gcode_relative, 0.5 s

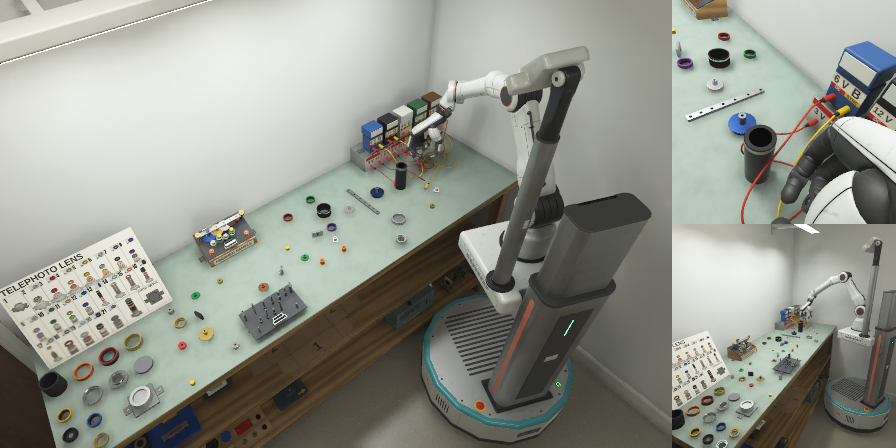R 590 158 939, -41 2 -91, 51 83 -21, 6, tips 24 47 154, 25 87 157, 9 62 105, -14 57 94, -30 56 85. Base. Camera -786 791 2110, 69 -11 -72, -23 -97 -7

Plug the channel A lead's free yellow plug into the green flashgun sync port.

G91 G1 X-30.3 Y-2.6 Z-36.7 A8.0 B-8.8 C12.0 S6.0
